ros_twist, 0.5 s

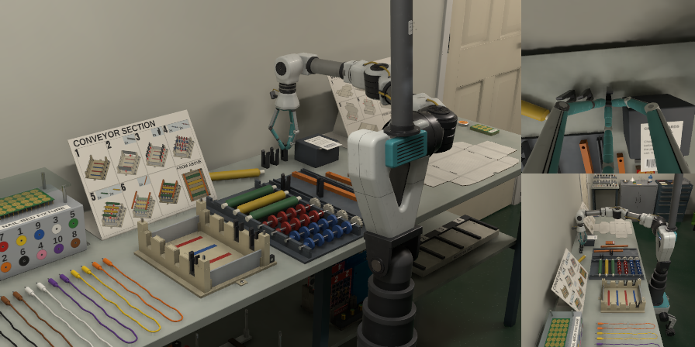R 748 -321 59, 0 0 -100, -57 -82 0, 6, tips 0 -11 199, 9 8 199, -4 3 198. Base. Camera -1076 1432 1033, 69 -61 -39, -67 -75 1

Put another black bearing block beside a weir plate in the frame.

twist: {linear: {x: -0.030, y: 0.054, z: 0.207}, angular: {x: 0.00, y: 0.00, z: 0.00}}
gripper: {position: 0.000}
thumb: {thumb_x: 0.000, thumb_y: 0.000, thumb_z: 0.000}
index: {index_x: 0.002, index_y: -0.002, index_z: 0.001}
middle: {middle_x: 0.000, middle_y: 0.000, middle_z: 0.000}
cmd_vel: {linear: {x: 0.000, y: 0.000}, angular: {z: 0.000}}
